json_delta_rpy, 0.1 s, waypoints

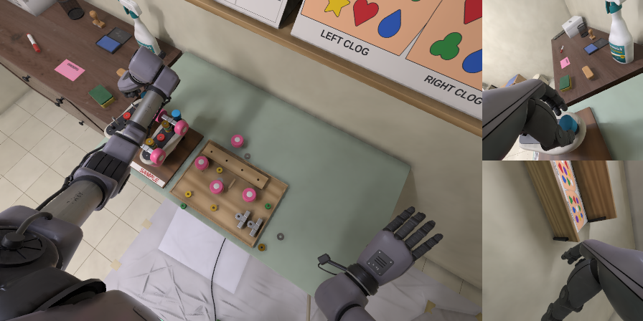R 444 -256 299, 75 -49 -44, 58 16 80, 96, tips 15 -12 123, 26 105 124, 5 106 125, -16 106 122, -40 102 103. L 462 612 165, 1 -1 -100, 21 -98 1, 36, tips 15 -21 124, 23 -72 125, 5 -72 125, -11 -40 66, -27 -38 59. Base. Head 33 69. Camera 207 30 869, 30 20 -93, 54 -84 0

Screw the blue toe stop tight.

{"right": {"position": {"x": 0.0, "y": 0.9, "z": -0.3}, "rotation": {"roll": 0.4, "pitch": 0.1, "yaw": -0.1}, "middle": {"middle_x": 0.0, "middle_y": -0.1, "middle_z": 0.0}, "ring": {"ring_x": 0.0, "ring_y": -0.1, "ring_z": 0.0}}, "left": {"position": {"x": -0.1, "y": 0.1, "z": -5.0}, "rotation": {"roll": 0.3, "pitch": 0.6, "yaw": 24.5}, "grip": 0.36, "thumb": {"thumb_x": 0.3, "thumb_y": -1.1, "thumb_z": -0.2}, "index": {"index_x": -0.3, "index_y": -0.3, "index_z": 0.0}, "middle": {"middle_x": 0.0, "middle_y": 0.1, "middle_z": -0.9}, "ring": {"ring_x": -0.2, "ring_y": 0.3, "ring_z": -0.3}, "little": {"little_x": -0.3, "little_y": 0.1, "little_z": 0.4}}, "base": {"forward": -0.4, "left": -0.4, "turn_left": 0.0}, "head": {"pan": -0.2, "tilt": -0.1}}
